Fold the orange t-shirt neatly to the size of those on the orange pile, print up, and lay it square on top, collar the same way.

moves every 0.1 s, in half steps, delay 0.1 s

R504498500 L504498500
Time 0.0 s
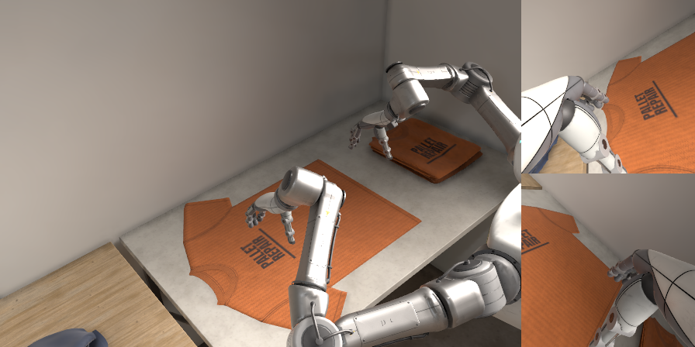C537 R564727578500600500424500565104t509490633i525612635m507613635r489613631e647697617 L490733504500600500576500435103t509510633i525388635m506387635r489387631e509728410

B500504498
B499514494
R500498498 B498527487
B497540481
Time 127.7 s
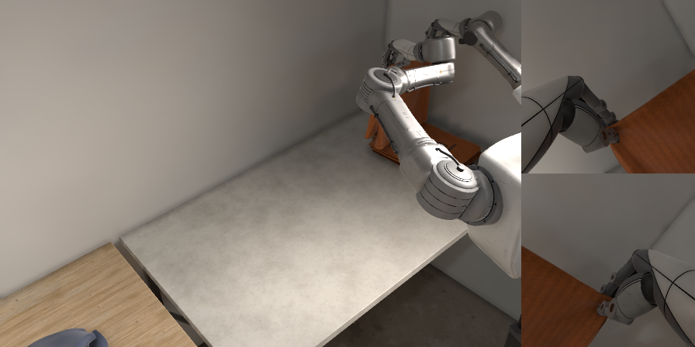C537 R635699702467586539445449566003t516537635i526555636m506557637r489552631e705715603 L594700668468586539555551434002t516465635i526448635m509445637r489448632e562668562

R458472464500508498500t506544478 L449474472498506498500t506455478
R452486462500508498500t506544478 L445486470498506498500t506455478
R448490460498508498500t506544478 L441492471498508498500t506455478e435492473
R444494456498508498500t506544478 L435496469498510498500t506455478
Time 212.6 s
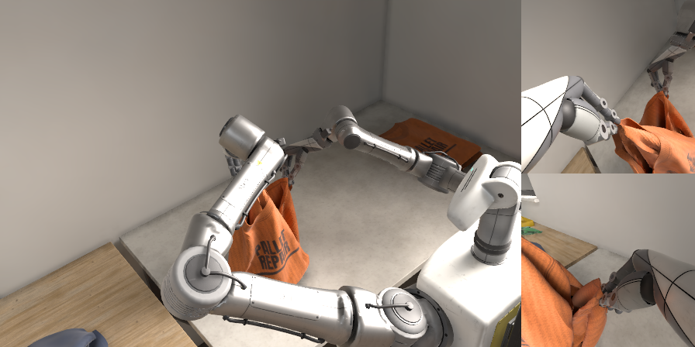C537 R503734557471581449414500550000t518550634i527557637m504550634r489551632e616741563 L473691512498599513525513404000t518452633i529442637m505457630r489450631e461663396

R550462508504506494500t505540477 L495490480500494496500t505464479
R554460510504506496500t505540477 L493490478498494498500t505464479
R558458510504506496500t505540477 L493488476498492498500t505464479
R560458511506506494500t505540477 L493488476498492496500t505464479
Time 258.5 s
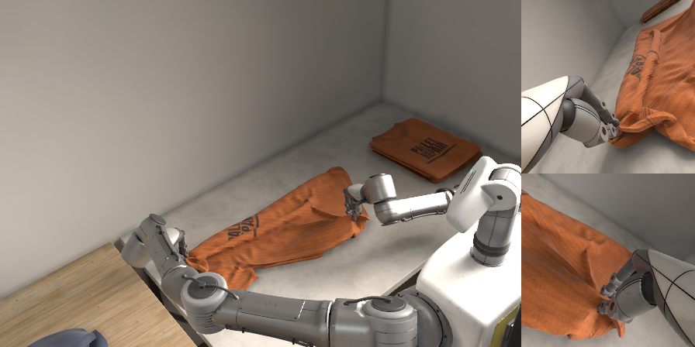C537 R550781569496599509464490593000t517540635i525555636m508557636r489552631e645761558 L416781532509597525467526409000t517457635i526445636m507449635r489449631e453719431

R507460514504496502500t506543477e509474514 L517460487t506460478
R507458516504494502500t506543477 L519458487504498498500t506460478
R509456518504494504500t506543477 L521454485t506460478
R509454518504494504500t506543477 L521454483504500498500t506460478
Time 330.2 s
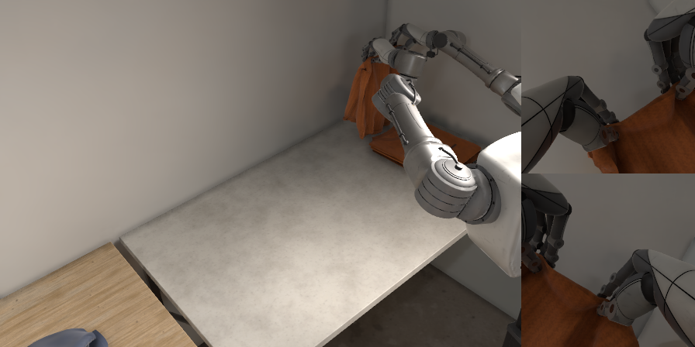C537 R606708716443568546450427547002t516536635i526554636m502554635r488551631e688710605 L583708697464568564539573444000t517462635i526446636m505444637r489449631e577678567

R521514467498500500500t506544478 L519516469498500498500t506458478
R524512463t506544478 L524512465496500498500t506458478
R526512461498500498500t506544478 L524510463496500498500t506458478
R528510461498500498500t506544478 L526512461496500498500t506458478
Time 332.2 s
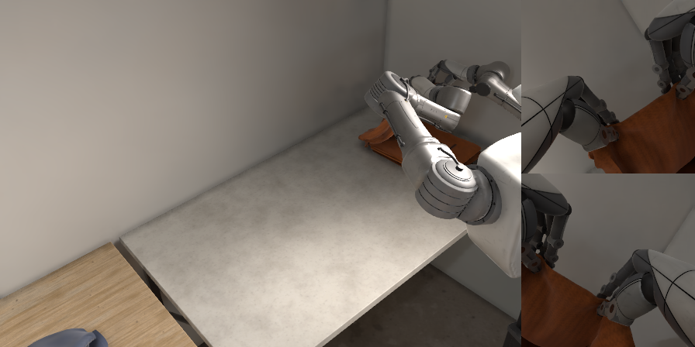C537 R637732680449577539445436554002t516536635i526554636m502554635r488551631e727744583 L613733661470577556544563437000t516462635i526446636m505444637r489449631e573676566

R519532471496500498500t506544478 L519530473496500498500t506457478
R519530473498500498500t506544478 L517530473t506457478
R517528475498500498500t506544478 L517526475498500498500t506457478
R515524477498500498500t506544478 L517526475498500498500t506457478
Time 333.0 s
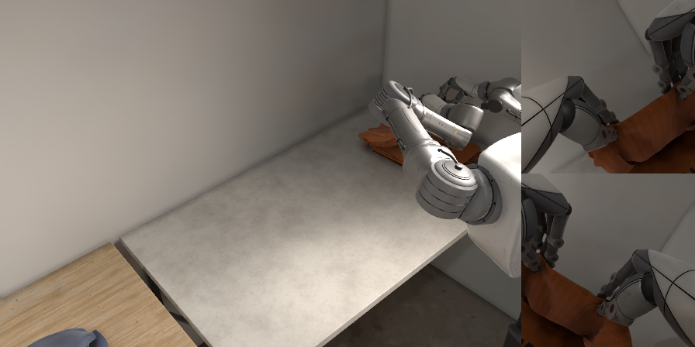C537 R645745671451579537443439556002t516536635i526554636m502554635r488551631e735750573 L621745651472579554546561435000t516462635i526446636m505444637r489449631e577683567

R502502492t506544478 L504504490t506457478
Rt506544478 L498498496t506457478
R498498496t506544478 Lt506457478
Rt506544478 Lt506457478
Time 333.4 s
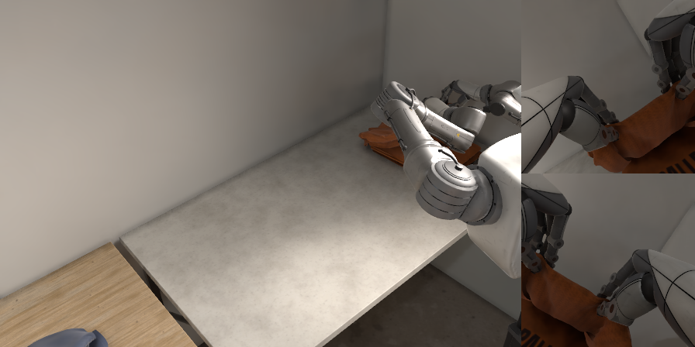C537 R645746670451579536443440556002t516536635i526554636m502554635r488551631e736750573 L622746650473580554546560435000t516462635i526446636m505444637r489449631e577683567

Rt506544478 Lt506457478
Rt506544478 Lt506457478
R500498502t506544478 L500498500t506457478
Rt506544478 L500498502t506457478
Rt506544478 Lt506457478
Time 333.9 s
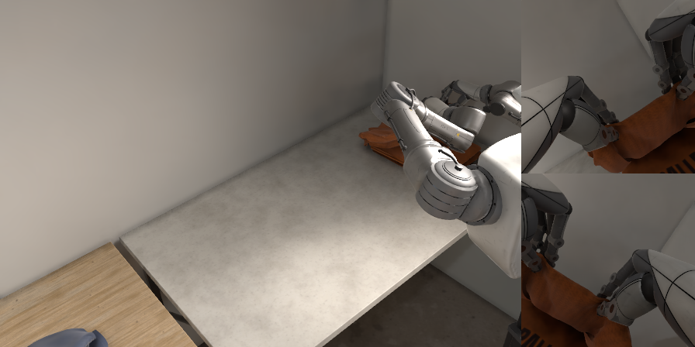C537 R645746670451580536443440556002t516536635i526554636m502554635r488551631e736750573 L622746651473580554547560435000t516462635i526446636m505444637r489449631e577684567

R498496498t506544478 Lt506457478
Rt506544478 Lt506457478
Rt506544478 Lt506457478
Rt506544478 Lt506457478
Rt506544478 Lt506457478
Rt506544478 Lt506457478
R502502492t506544478 L502502492t506457478
R507508486t506544478 L507508486t506457478
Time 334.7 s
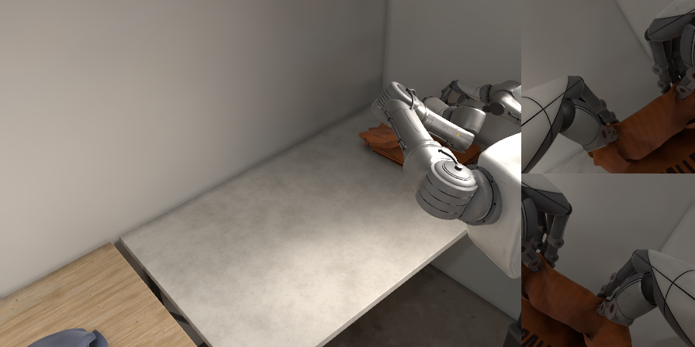C537 R645746670451579536443440556002t516536635i526554636m502554635r488551631e736750573 L622746651473580554547560435000t516462635i526446636m505444637r489449631e578684567

R511514482498500500500t506544478 L511514482t506457478
R515518483t506544478 L515518483t506457478
R515520481t506544478 L517522481t506457478
R517524479500500498500t506544478 L517524479498500500500t506457478
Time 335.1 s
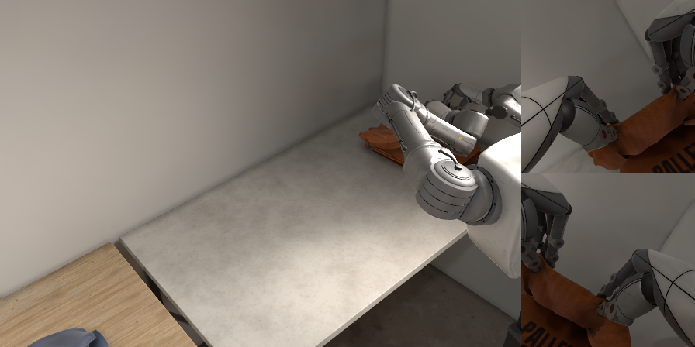C537 R648750667451580536443440556002t516536635i526554636m502554635r488551631e739752569 L625750648473580554547560435000t516462635i526446636m505444637r489449631e580687567

R517524477t506544478 L515526477498500498500t506457478
R517528477498500498500t506544478 L517528475t506457478e516516499
R517528477t506544478 L519528475t506457478
R519530475t506544478 L519528477498500500500t506457478
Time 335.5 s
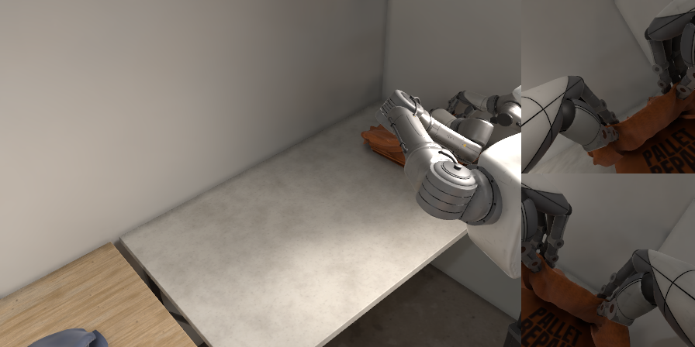C537 R652756663452581535442441557002t516536635i526554636m502554635r488551631e743753564 L629756643474581553547559434000t516462635i526446636m505444637r489449631e583691567

R519532475498500500500t506544478 L519532477t506457478
R517532477t506544478 L519534477498500498500t506457478
R517532477498500498500t506544478 L517532477t506457478
R519532477t506544478 L517532477t506457478
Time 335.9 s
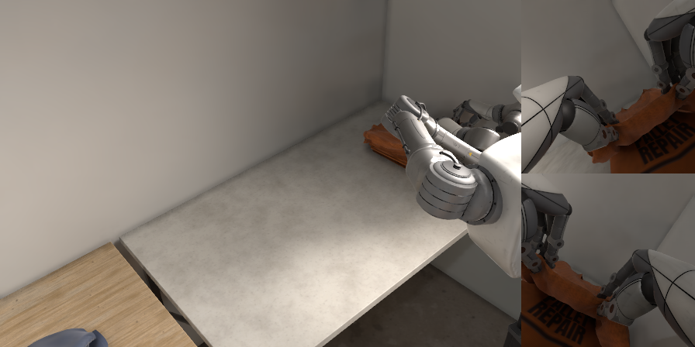C537 R656763659453581535442442557002t516536635i526554636m502554635r488551631e746755558 L633763639474581552548558434000t516462635i526446636m505444637r489449631e586697566

R519530477498500498500t506544478 L517532477498500498500t506457478e508548492
R517532477t506544478 L517530477t506457478e501562488
R515530479498500498500t506544478 L517530479t506457478e503560486
R515528481498500498500t506544478 L515528481t506457478e505558484
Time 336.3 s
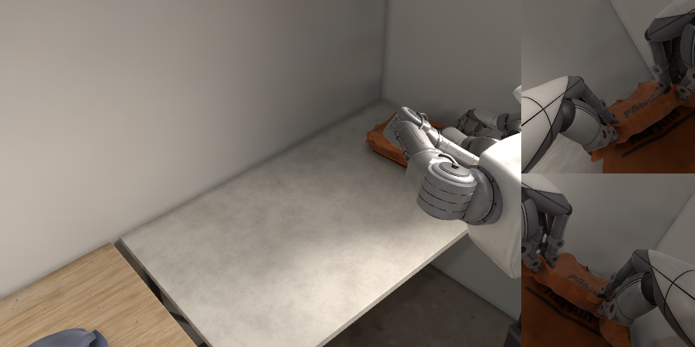C537 R660770654454582534442443558002t516536635i526554636m502554635r488551631e750756553 L637770635475582551548556433000t516462635i526446636m505444637r489449631e587708564

R515524483t506544478 L513526483498500498500t506457478e503554484
R513522483t506544478 L513524483t506457478e505550484
R511520484t506544478 L511520484t506457478e507544484
R509518486t506544478 L511516486t506457478e507536486
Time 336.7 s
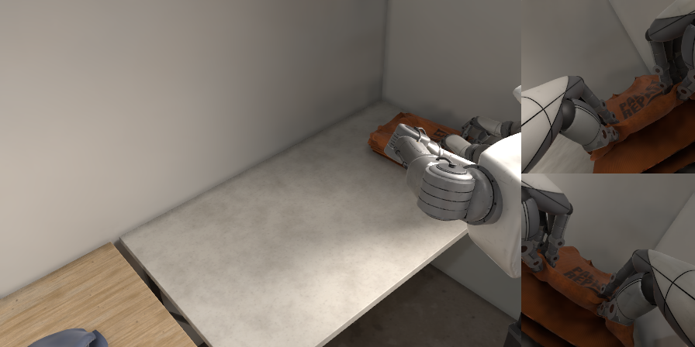C537 R663776651454582533441444558002t516536635i526554636m502554635r488551631e752757549 L640776632475583550549555432000t516462635i526446636m505444637r489449631e587718561

R506510490t506544478 L504510490t506457478e506522492
Rt506544478 Lt506457478
Rt506544478 Lt506457478
Rt506544478 Lt506457478
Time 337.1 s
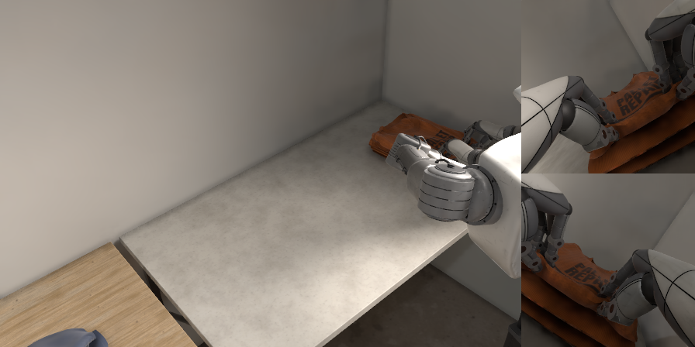C537 R664778650454582533441444558002t516536635i526554636m502554635r488551631e753757548 L641778630475583550549555433000t516462635i526446636m505444637r489449631e588721560

Rt506544478 Lt506457478
Rt506544478 Lt506457478
Rt506544478 Lt506457478
Rt505542480i493477488m503490494r500501500 Lt505460480i493523488m501514491r500499500
Rt502525490i497493496m504502498r500509501 L500496498t502477491i498506497m501501496r500489502
R498496498t499497498i500517501m504520501r499529503 Lt498507499i501484501m502484500r500475502
R498494498t497480499i500529501m502529500r499531501 L498494498t496522500i499473500m504471500r499467501
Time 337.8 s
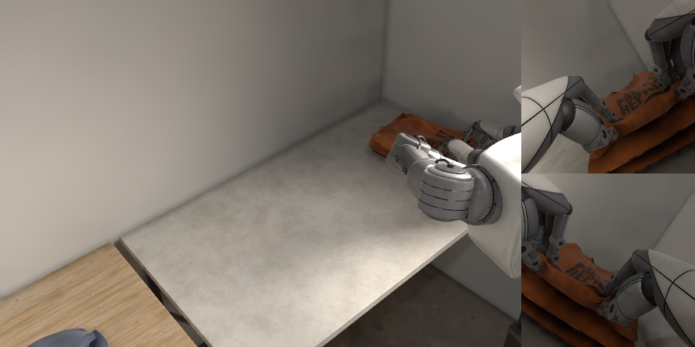C537 R664778650454582533441444558005t517539634i525558636m505561635r488562633e753757548 L641778630475583550549555432003t517460634i526441636m504439636r488438633e588721560

R498492498t496474500i500525500m501525500r501521499 L498492498t495528500i499474499m503474499r500476499
R500490498t497480500i499519498m501515499r501509498 L498490498t497520500i498480498
R500486496t499493500i499507499m501505500r501505499 L498488496t499507499i499492499m501495499
R498484496m500501500r500503499 L498484498t500499500
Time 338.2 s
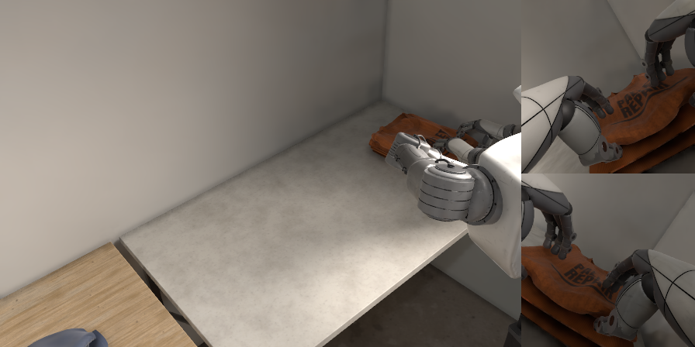C537 R665777650454582533441444558055t513515634i525586635m507586635r489585632e753756548 L641777630475583550549555432055t513486634i525414635m507414635r488414632e587720560

R498480498t500501500 L498480498t500499500
R498474498t500501500 L498476498t500499500i500501500
R498470498 L500470496
R498462498 L500462496
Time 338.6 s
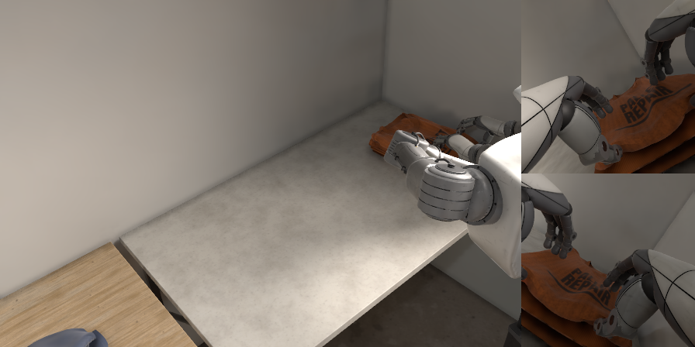C537 R664772650454582533441444558055t513516634i524586636m506586635r489586631e754755549 L641772630475583550549555432053t513484634i525414635m507414635r488414632e586718561

R500458498 L498456498e496474510
R498456498 L496450498e492470510
R496456500 L494444496498502500500e486468509
R494456502498502498500 L490442496496502500500e482468509
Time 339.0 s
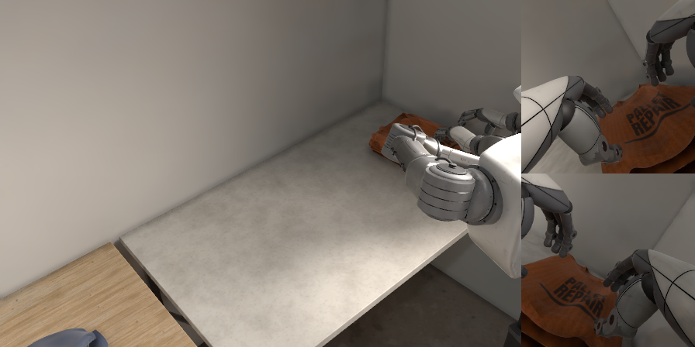C537 R664763650454582533441444558054t513516634i524586636m506586635r489586631e755753551 L641762630476583550548555432053t513484634i525414635m507414635r488414632e583712563

R490458504498502496500 L486446493496502498500e478468509
R488458507498502496500 L482448493494502498500
R488460509496502496500 L480448493492502498500
R485460511496504494500 L476448491490502498500
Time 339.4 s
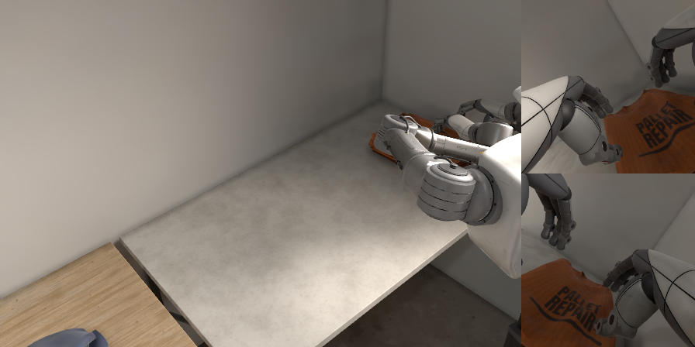C537 R662755652457585532441447561054t513516634i524586636m506586635r489586631e753751557 L638751629478586546548551429053t513484634i525414635m507414635r488414632e577705564

R483460511496504494500 L474450491490504496500
R481462511496504494500 L472452491488504495500e460466500
R481464513496504492500 L470454489488504495500e462462500
R481466515494506492500 L468454489486504495500e458472496
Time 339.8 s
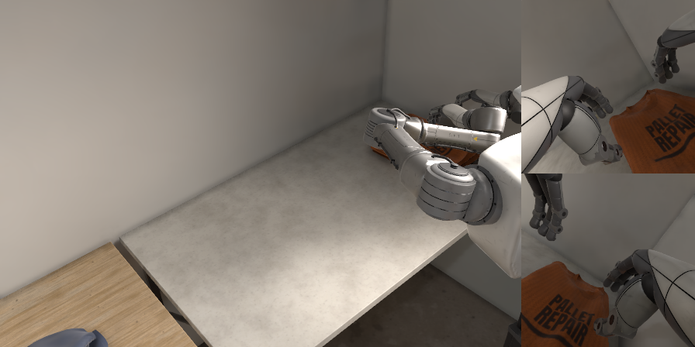C537 R659748655462587530440452564054t513516634i524586636m506586635r489586631e749748564 L632742627482590540547543423053t513484634i525414635m507414635r488414632e568698564

R479466515494506492500 L468456489486504495500e458478494
R479466517496506492500 L466458489486504495500e460472494
R479468517496504492500 L466460489486504495500
R479470517494504492500 L466462489486506495500
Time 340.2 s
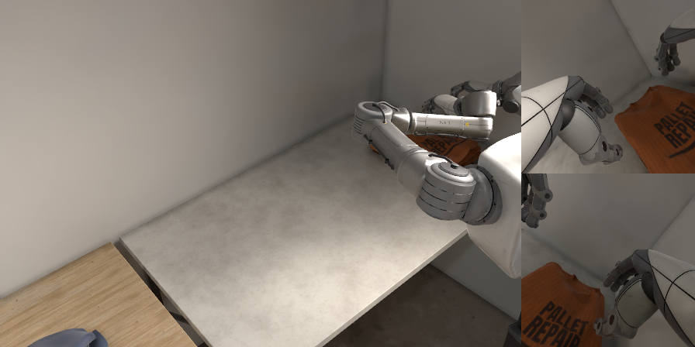C537 R655742659469591528440458568054t513516634i524586636m506586635r489586631e744744573 L626733625486594531546533418053t513484634i525414635m507414635r488414632e559693563

R477472517494506492500 L466464489486506495500
R500498498500500500500 L506504498504498500500
hold
hold
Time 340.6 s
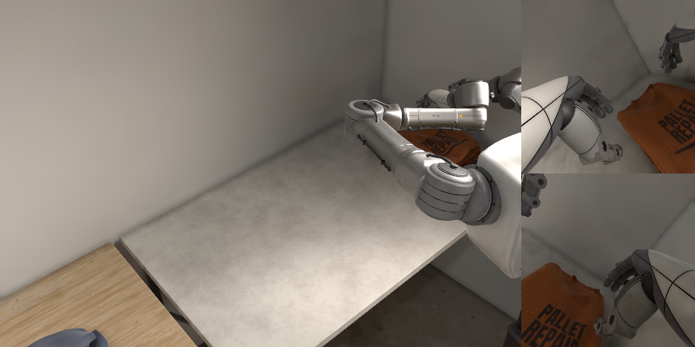C537 R654741659469591528440459569054t513516634i524586636m506586635r489586631e743743574 L625732624487595530546532417053t513484634i525415635m507414635r488414632e558693563

hold
hold
B499501500
B491506500
B478514500
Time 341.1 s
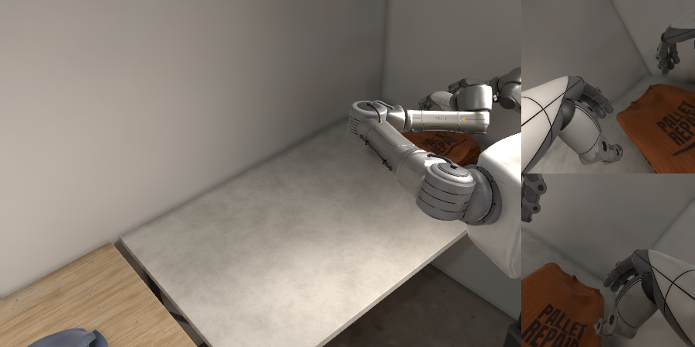C537 R654741660469591528440459569054t513516634i524586636m506586635r489586631e743743572 L625732625487595530546532417053t513484634i525415635m507414635r488414632e557693561

B466523500
B459528500
B458529500
B463525501
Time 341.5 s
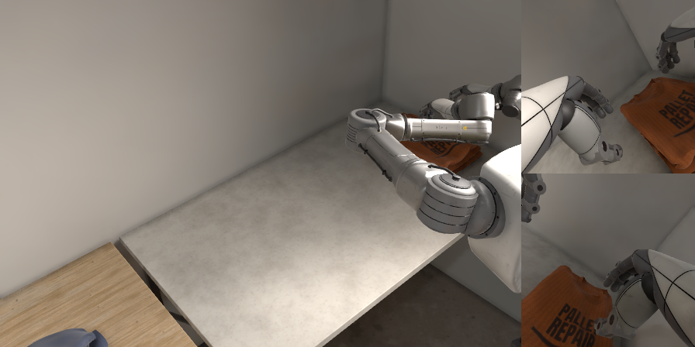C537 R650741641469591528440459568054t513516634i524586636m506586635r489586631e739743554 L621732606487594530546533417053t513484634i525415635m507414635r488414632e553693542

B474517501
B489507500
hold
hold
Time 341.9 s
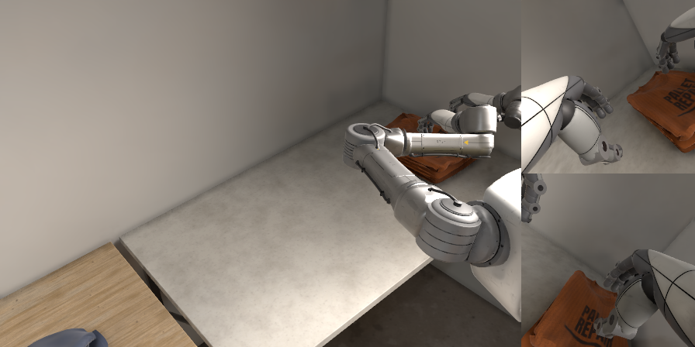C537 R648741631469591528440459568054t513516634i524586636m506586635r489586631e737743546 L618732596487594530546533417053t513484634i525415635m507414635r488414632e551693535

hold
hold
L497492488
hold
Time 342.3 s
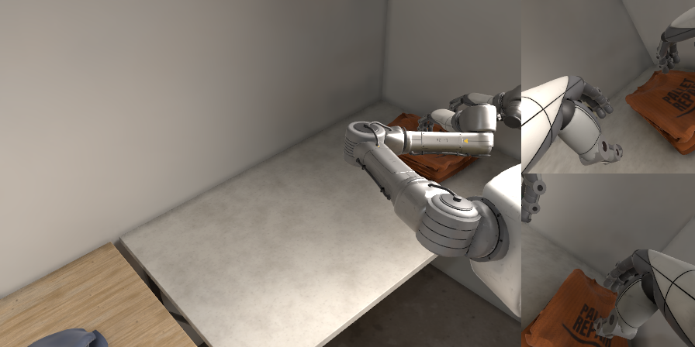C537 R648741632469591528440459568054t513516634i524586636m506586635r489586631e737743546 L618732597487595530546532417053t513484634i525415635m507414635r488414632e551693535

hold
hold
hold
hold
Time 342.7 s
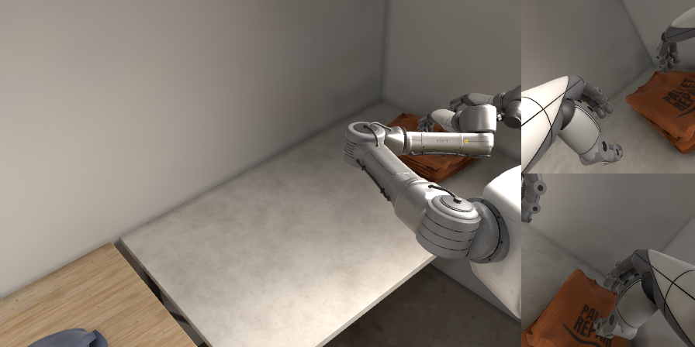C537 R648742632469591528440459568054t513516634i524586636m506586635r489586631e737743546 L618733597487595530546532417053t513484634i525415635m507414635r488414632e551693535

hold
hold
hold
hold
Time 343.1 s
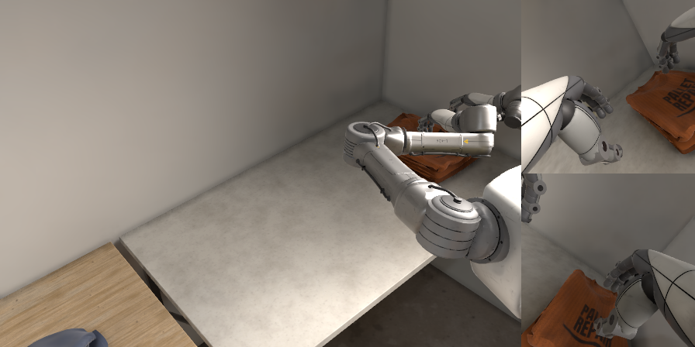C537 R648741632469591528440459568054t513516634i524586636m506586635r489586631e737743546 L618732597487595530546532417053t513484634i525415635m507414635r488414632e551693535

hold
hold
hold
hold
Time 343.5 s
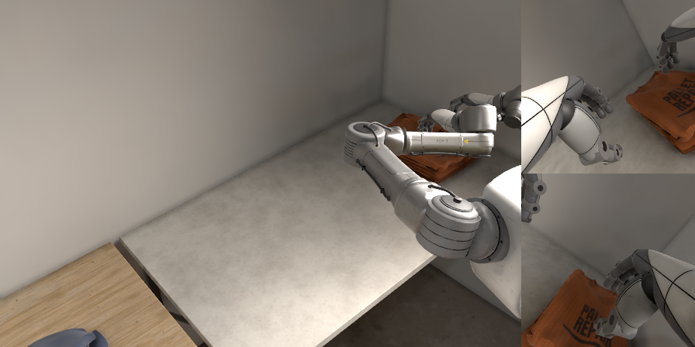C537 R648741632469591528440459568054t513516634i524586636m506586635r489586631e737743546 L618732597487595530546532417053t513484634i525415635m507414635r488414632e551693535

hold
hold
hold
hold
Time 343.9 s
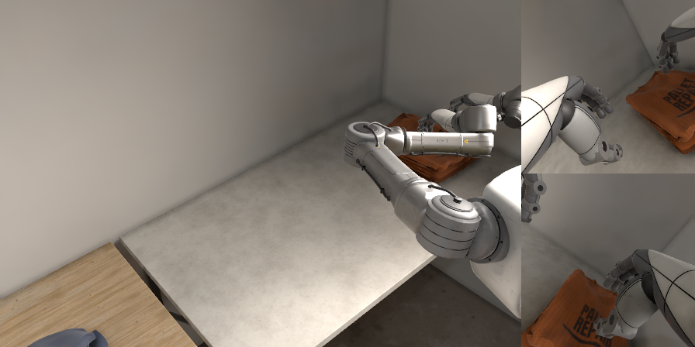C537 R648741632469591528440459568054t513516634i524586636m506586635r489586631e737743546 L618732597487595530546532417053t513484634i525415635m507414635r488414632e551693535

done
